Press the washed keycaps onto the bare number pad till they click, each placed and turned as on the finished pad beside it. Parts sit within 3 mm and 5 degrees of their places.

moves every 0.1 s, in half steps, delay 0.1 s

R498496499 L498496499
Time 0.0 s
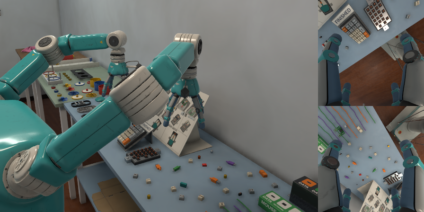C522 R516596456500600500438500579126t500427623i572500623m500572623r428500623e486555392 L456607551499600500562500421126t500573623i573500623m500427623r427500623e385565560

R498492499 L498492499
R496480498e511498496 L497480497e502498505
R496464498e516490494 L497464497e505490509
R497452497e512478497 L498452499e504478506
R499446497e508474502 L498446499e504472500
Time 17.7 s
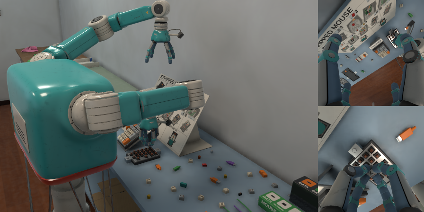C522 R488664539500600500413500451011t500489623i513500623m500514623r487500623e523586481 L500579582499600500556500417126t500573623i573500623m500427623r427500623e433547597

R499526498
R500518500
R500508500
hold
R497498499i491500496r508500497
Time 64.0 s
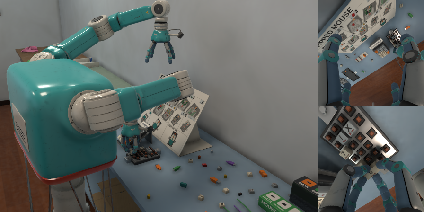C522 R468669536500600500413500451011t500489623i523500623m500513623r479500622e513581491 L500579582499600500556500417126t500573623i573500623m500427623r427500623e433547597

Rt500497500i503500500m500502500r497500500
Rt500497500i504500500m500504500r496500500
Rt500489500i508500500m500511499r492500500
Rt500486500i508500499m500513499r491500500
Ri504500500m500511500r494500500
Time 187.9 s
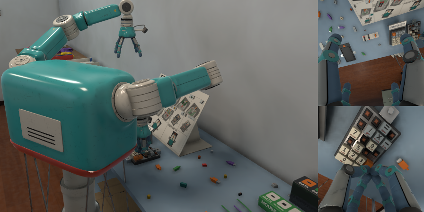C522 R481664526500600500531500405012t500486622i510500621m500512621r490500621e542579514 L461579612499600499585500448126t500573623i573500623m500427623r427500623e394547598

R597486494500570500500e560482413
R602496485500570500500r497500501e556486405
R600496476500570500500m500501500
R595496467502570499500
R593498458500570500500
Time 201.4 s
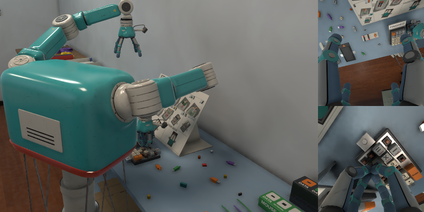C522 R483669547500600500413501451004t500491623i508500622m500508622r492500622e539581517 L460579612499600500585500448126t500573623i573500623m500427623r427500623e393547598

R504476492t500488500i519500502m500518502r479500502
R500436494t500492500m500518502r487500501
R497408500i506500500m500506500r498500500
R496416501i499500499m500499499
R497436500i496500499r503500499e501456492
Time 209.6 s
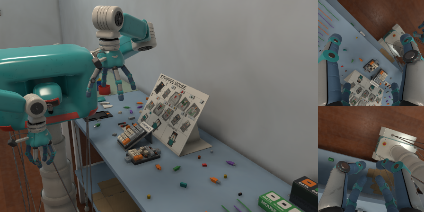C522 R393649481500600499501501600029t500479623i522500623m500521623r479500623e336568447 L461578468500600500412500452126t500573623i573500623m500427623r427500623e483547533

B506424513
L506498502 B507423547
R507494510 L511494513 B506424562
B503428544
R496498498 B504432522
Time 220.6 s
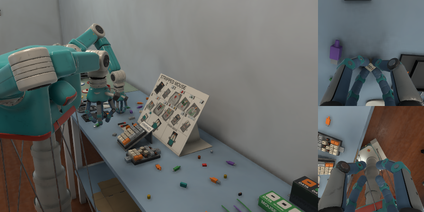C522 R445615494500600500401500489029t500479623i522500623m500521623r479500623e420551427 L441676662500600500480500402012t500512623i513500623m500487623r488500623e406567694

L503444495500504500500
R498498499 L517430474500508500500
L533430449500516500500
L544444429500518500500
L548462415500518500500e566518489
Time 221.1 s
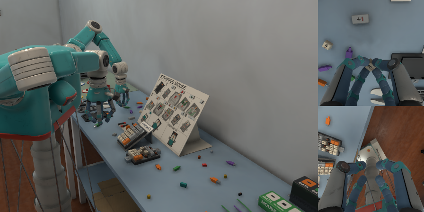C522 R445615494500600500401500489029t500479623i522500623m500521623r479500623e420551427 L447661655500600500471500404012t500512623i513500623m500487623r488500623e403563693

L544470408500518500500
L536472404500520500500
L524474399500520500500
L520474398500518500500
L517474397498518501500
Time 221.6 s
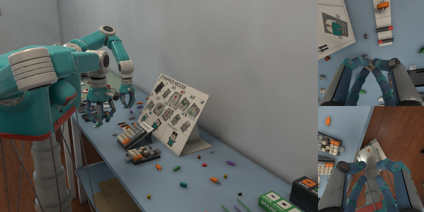C522 R445615494500600500401500489029t500479623i522500623m500521623r479500623e420551427 L457654628500600500454500411012t500512623i513500623m500487623r488500623e424569687

L515474397498518501500e586510439
L518472399499518498500
L520472400499518498500
L524474399500518500500
L529476400500518500500
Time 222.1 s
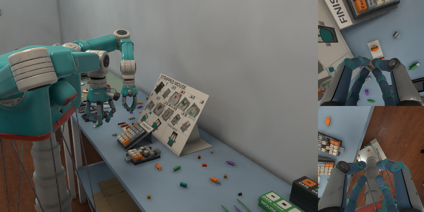C522 R445615494500600500401500489029t500479623i522500623m500521623r479500623e420551427 L463647600500600500439500421012t500512623i513500623m500487623r488500623e448572670

L531482399500520500500
L531488399500520500500e551504406
L531496401498518501500e542506404
L533504399498518499500
L532514403499518498500
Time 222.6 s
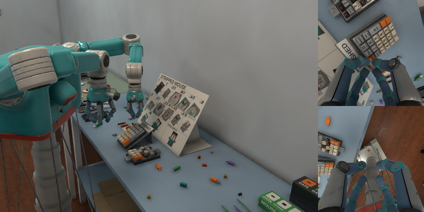C522 R445615494500600500401500489029t500479623i522500623m500521623r479500623e420551427 L472645572499600500426499433012t500512623i513500623m500487623r488500623e463574644

L530526405500518500500
L528544412500520500500
L525556422499518498500
L519552436499514498500
L514538454499512498500
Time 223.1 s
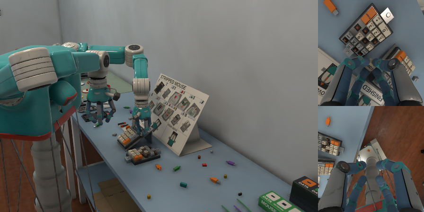C522 R445615494500600500401500489029t500479623i522500623m500521623r479500623e420551427 L480656547499600500415500447012t500512623i513500623m500487623r488500623e468583618

L508520477
Li490501495m500509496r509501496
hold
hold
hold
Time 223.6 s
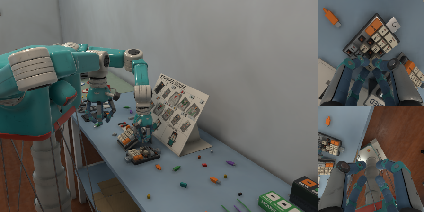C522 R445615494500600500401500489029t500479623i522500623m500521623r479500623e420551427 L481660543500600500413500450012t500512623i513500623m500487623r488500623e468587611

hold
L498496501500482500500
L498496499500460500500
L498498499498440501500
L496498499498428501500
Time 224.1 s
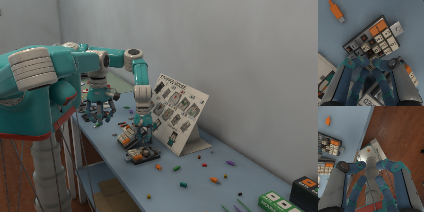C522 R445615494500600500401500489029t500479623i522500623m500521623r479500623e420551427 L481660543500600500425500433012t500512623i513500623m500487623r488500623e468587611

L496498499500422500500
L498496499500418500500
L498498499500420500500
L496498499500420500500
L496498499500420500500
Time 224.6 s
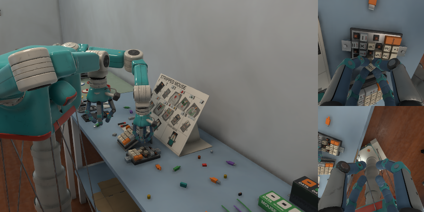C522 R445615494500600500401500489029t500479623i522500623m500521623r479500623e420551427 L481660542500600500491500400012t500512623i513500623m500487623r488500623e468588611

L496496499500422500500
L498496499500434500500
L498498499500452500500
L498498499500474500500
hold
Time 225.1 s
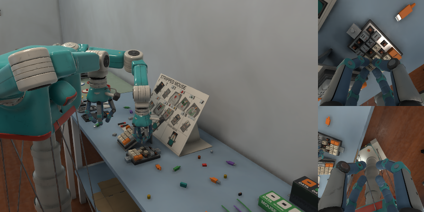C522 R445615494500600500401500489029t500479623i522500623m500521623r479500623e420551427 L480660542500600500548500412012t500512623i513500623m500487623r488500623e468588611

hold
L500512500500500500500
L504526499
L504530499
L502526501
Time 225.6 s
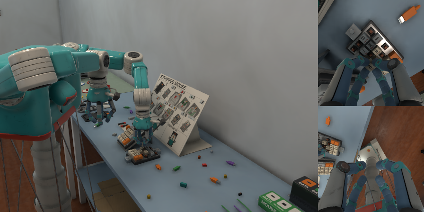C522 R445615494500600500401500489029t500479623i522500623m500521623r479500623e420551427 L481664542500600500550500413012t500512623i513500623m500487623r488500623e467590610

L502520501
L500516500
L498508499i491501495r510501495
hold
hold
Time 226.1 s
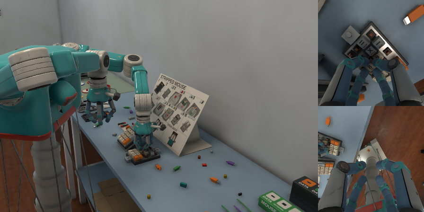C522 R445615494500600500401500489029t500479623i522500623m500521623r479500623e420551427 L481669542500600500549500413012t500512623i513500622m500487623r488500623e467594609

hold
hold
Lt500497499i495501498m500505498r505501498
Lt500501500i499500500m500501500r501500500
Lt500502500i501500500m500498500r498500500
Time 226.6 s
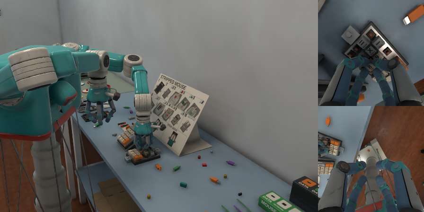C522 R445615494500600500401500489029t500479623i522500623m500521623r479500623e420551427 L481669542500600500549500413013t500513623i514500623m500486623r488500623e467594609

Lt500503500i503500500m500497500r497500500
Lt500503499i504500499m500496499r496500499
Lt500505500i506500500m500495500r494500500
Li504500500
hold
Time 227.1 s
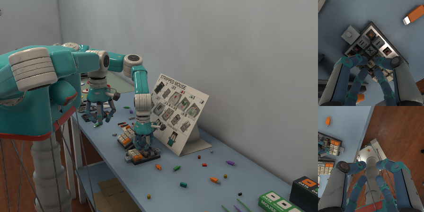C522 R445615494500600500401500489029t500479623i522500623m500521623r479500623e420551427 L481669542500600500549500413023t500518623i518500622m500482623r482500623e467594609

Lt500502500
hold
Li500500501
hold
hold
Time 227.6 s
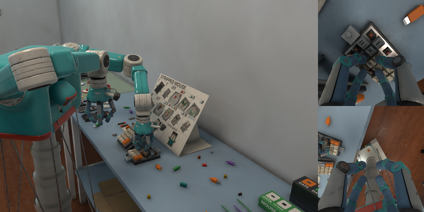C522 R445615494500600500401500489029t500479623i522500623m500521623r479500623e420551427 L481669542500600500549500413027t500520623i520500623m500480623r480500623e467594609

L499490502500502500500t500496501i495500500m500505500r506500500
L499484502500506500500i494500500
L498486501t500495500i494500500m500506500r506500500
Lt500494500i494500500m500506500r506500500
L498496501t500494500i494500500m500506500r506500500
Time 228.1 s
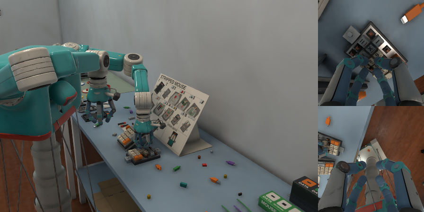C522 R445615494500600500401500489029t500479623i522500623m500521623r479500623e420551427 L481667542500600500547500412017t500516623i515500624m500485624r485500624e467592610

Lt500495500m500506500
L498502501t500495497i492500496m500508496r508500496
L498508501t500486492i479500487m500520487r521500487
L498510501t500499500i499500500m500501500r501500500
L500508500i502500502m500498502r498500502
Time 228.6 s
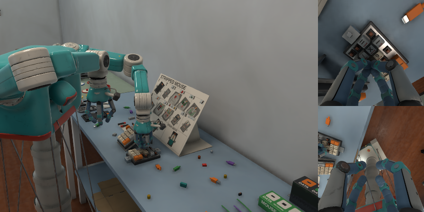C522 R445615494500600500401500489029t500479623i522500623m500521623r479500623e420551427 L481669542500600500547500412001t500507621i506500621m500493621r494500621e467593609

L500504500500498500500
L498504501500494500500
L498510501r498500501
L498518501i502500501
L498524501
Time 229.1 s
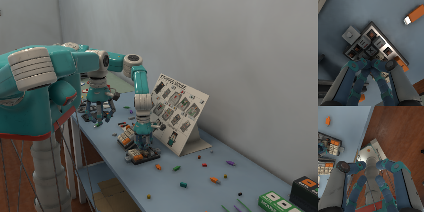C522 R445615494500600500401500489029t500479623i522500623m500521623r479500623e420551427 L482669542500600500549500413006t500509623i507500622m500490624r493500623e467594609

L498530501r497500501
Li502500502
Li503500502r497500502
hold
Lt500499500r497500503
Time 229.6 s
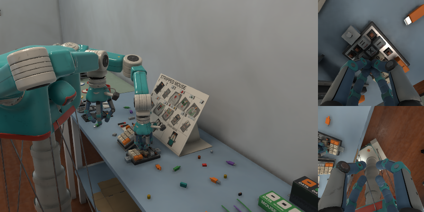C522 R445615494500600500401500489029t500479623i522500623m500521623r479500623e420551427 L482670542500600500549500413004t500509623i508500622m500491623r492500622e467594609

L498524501t500505500i509500503m500494500r491500503
L498502501498498501500t500515500i520500503m500484500r480500503
L497474505498494501500t500526499i532500501m500473499r468500501
L494436523500486500500t500527499i531500500m500471499r471500500e509452529
L487408541500478500500t500512500i513500499m500487500r487500499e508438550
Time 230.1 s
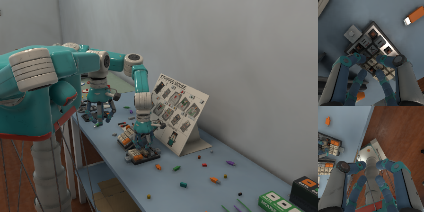C522 R446615494500600500401500489029t500479623i522500623m500521623r479500623e420551427 L481666543500600500552500415038t500527623i527500624m500475622r473500624e467593610

L482408558500474500500t500500501i500500499m500498501r499500500e504442570
L481420568500474500500t500495501i495500500r505500500
L476444582501474502500i495500501m500503501
L473462593501472502500
L471480600500472500500i498500500
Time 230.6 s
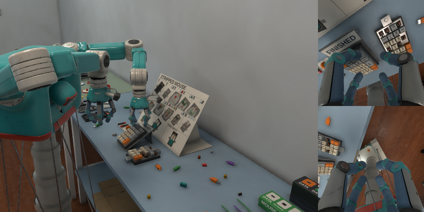C522 R446615494500600500401500489029t500479623i522500623m500521623r479500623e420551427 L476646562500600500572500430049t500531623i532500623m500468623r468500623e467578629

L472490602500474500500
L472498602501474502500
L472502602501474502500
L472510602500474500500
L471518600502474499500e441488584
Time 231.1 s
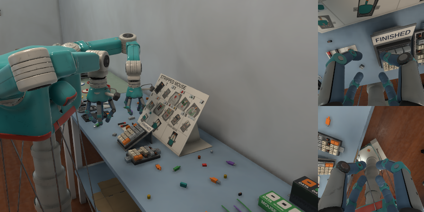C522 R445615494500600500401500489029t500479623i522500623m500521623r479500623e420551427 L469645590500600499587500451049t500531623i530500623m500469623r469500623e458574657

L473524598502474501500
L475528597500474500500
L473530600500474500500
L473530600500474500500
L475530597500474500500
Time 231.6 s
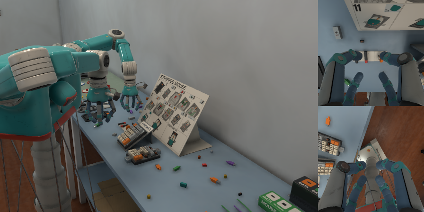C522 R445615494500600500401500489029t500479623i522500623m500521623r479500623e420551427 L461653618500600500597500475049t500531623i530500623m500469623r469500623e439573679

L474530595500476500500
L478526580500480500500
L484520559500484500500
L492510529
L497500509502498501500
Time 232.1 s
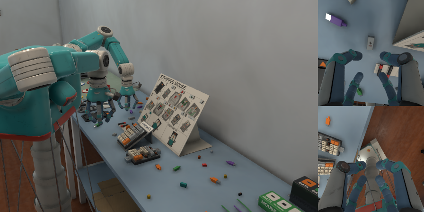C522 R445615494500600500401500489029t500479623i522500623m500521623r479500623e420551427 L456660639500600499600500494049t500531623i530500623m500469623r469500623e420570690

hold
L499498498500500500500
hold
L500498500t500496500i496500500m500504500r504500500
L502500501m500505500
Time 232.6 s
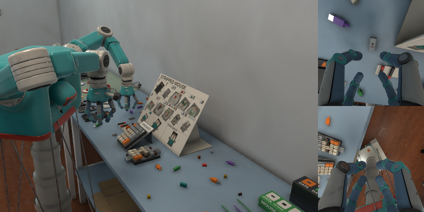C522 R445615494500600500401500489029t500479623i522500623m500521623r479500623e420551427 L456660639500600500600500494048t500531623i530500623m500469623r469500623e419570690

L502506501t500496500i496500500m500505500r504500500
L503512503t500496500i495500500m500505500r504500500
L506514505t500496500m500505500r504500500
L506518507t500496500i495500500m500505500r504500500
L508522506t500496500i495500500m500505500r504500500
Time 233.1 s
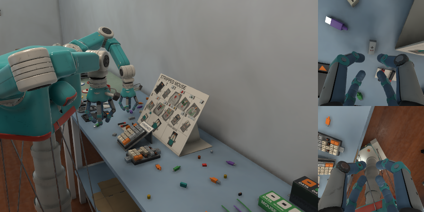C522 R445615494500600500401500489029t500479623i522500623m500521623r479500623e420551427 L457664640500600500600500494034t500524623i524500623m500476623r475500623e421571690

L511522507t500496500i495500500m500505500r504500500e513506496
L509522508t500496500i495500500m500505500r504500500
L508520506t500496500i495500500m500505500r505500500
L504518505t500496500i495500500m500506500r505500500
L503514503t500496500i495500500m500506500r505500500
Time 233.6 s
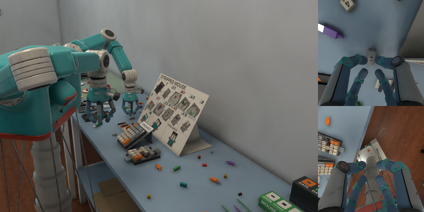C522 R445615494500600500401500489029t500479623i522500623m500521623r479500623e420551427 L460670642500600500600500494022t500518623i517500623m500483623r481500623e424574689

L500510500t500496500i495500500m500506500r505500500
L500508500t500495500i495500500m500506500r505500500
L500506500t500496500i495500500r505500500
L500504500t500495500r505500500
L498504501t500497498i494500497m500507496r506500497
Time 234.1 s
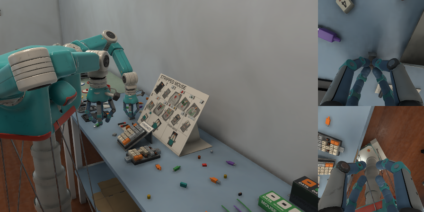C522 R445615494500600500401500489029t500479623i522500623m500521623r479500623e420551427 L460673642500600500600500494008t500512623i511500623m500490624r487500623e425576688

L498504501t500487492i480500487m500520487r519500488
L498504501t500496498i493500497m500507497r506500497
Lt500496499i492500496m500508496r507500497
Lt500500501i497500499m500502499r502500500
L495500512i498500499r502500499
L490500522t500497498i494500497m500505497r506500497
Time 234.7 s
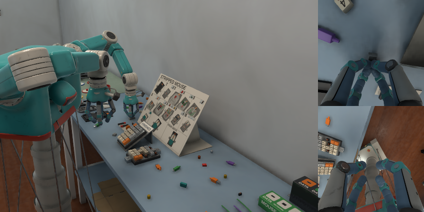C522 R445615494500600500401500489029t500479623i522500623m500521623r479500623e420551427 L460674642500600500600500494000t500508622i507500622m500494622r492500622e425577688

L487502527t500491495i485500491m500514491r514500492
L487500525t500488492i481500487m500519487r519500488
L490494515t500488492i480500486m500520486r519500487
L495488506m500519487
L500488500m500519487
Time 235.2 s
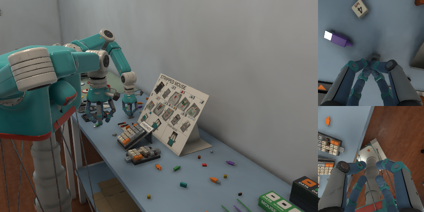C522 R445615494500600500401500489029t500479623i522500623m500521623r479500623e420551427 L458674647500600500600500494000t500506621i506500621m500494621r494500621e421574690

Lt500488493i479500486m500520486r519500487
Lt500487492i479500485m500521485r520500486
hold
L498496501t500488492m500520486r519500487
L498488501t500496496i489500492m500511492r510500493
L498478501500498500500t500513501i510500500m500490500r490500500
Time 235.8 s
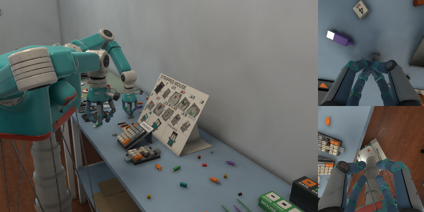C522 R445615494500600500401500489029t500479623i522500623m500521623r479500623e420551427 L458673647500600500600500494000t500506621i506500621m500495621r494500621e421574690

L500472500500490500500t500524502i524500502m500476502r476500502
L499470498500480500500t500523502i525500502m500475502r476500502
L498472499500468500500i519500502r482500502
L498476499500460500500i509500500
L499478496500456500500i503500500
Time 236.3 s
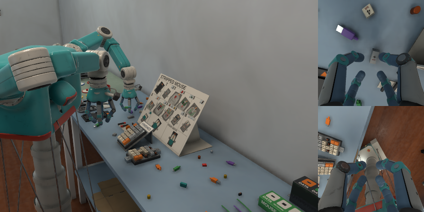C522 R445615494500600500401500489029t500479623i522500623m500521623r479500623e420551427 L458666647500600500600500509044t500530623i528500623m500472623r472500623e418571691

L498478494500454500500t500500501m500499500r499500500
L498480492498458501500
L498484492498462501500t500499500m500501500
L498488494500472500500
L499490496500480500500
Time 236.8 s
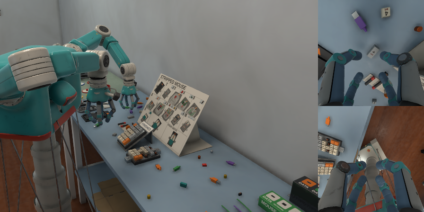C522 R445615494500600500401500489029t500479623i522500623m500521623r479500623e420551427 L457661646500600500588500548049t500531623i531500623m500469623r469500623e416569691

hold
L499496498500498500500
hold
hold
L501520502
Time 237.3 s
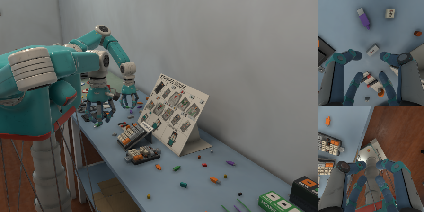C522 R445615494500600500401500489029t500479623i522500623m500521623r479500623e420551427 L458660645500600500583500556047t500530623i531500623m500469623r469500623e416569691

L503544503
L506556505e527522494
L503556503
L502544501
L498532501
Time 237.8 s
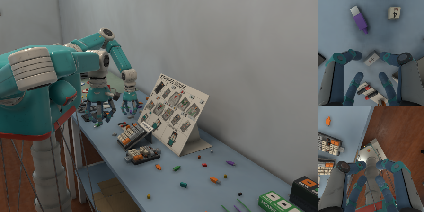C522 R445615494500600500401500489029t500479623i522500623m500521623r479500623e420551427 L459672646500600500583500555047t500530623i531500623m500469623r469500623e422574690

L498514501
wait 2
L500498500
hold
Lt500495500i495500500m500504500r505500500
L500496500
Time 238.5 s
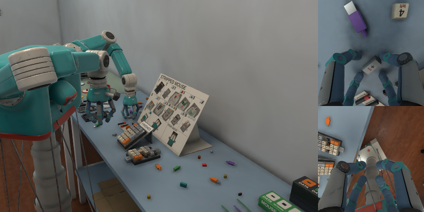C522 R445615494500600500401500489029t500479623i522500623m500521623r479500623e420551427 L459677646500600500583500555047t500530623i531500623m500470623r469500623e423577689

Li495500500m500504500
Lt500496500i495500500m500505500r505500500
L500498500t500496500i495500500r505500500
Lt500496500i495500500m500504500
Lt500496500i495500500m500505500r505500500
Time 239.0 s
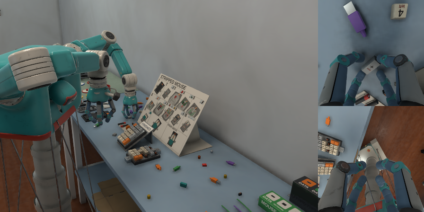C522 R445615494500600500401500489029t500479623i522500623m500521623r479500623e420551427 L459677646500600500583500555034t500523623i524500623m500475623r476500623e423577689

Lt500501500i495500500m500499500r505500500
Lt500501500i495500500r505500500
Li495500500r505500500
Li495500500r505500500
Li495500500m500501500r505500500
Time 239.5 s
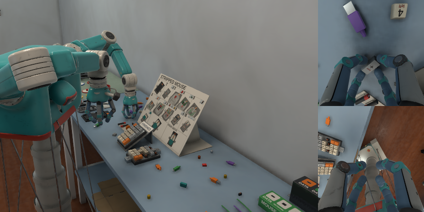C522 R445615494500600500401500489029t500479623i522500623m500521623r479500623e420551427 L459676646500600500583500555035t500524623i517500623m500475623r483500623e423577689

Li495500500r505500500
Li494500500r505500500
Lt500498499i497500498m500503499r503500498
Lt500494498i492500495m500508497r508500496
Lt500492497i489500494m500511496r510500494
Li490500495
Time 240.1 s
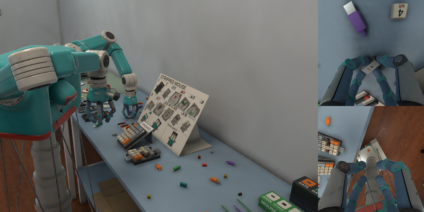C522 R445615494500600500401500489029t500479623i522500623m500521623r479500623e420551427 L459676646500600500583500555033t500522623i513500623m500476623r486500623e423577689

L499482498m500509497
L501458496
L503434482
L506418458
L512418436
